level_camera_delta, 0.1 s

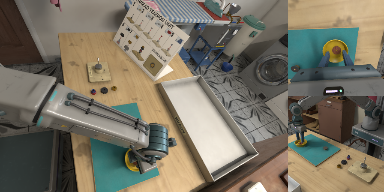R 102 547 94, 1 100 -1, 36 -1 -93, 42. Camera 598, 19 81 56, 97 -23 0

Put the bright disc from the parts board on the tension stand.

R478470525500500500500
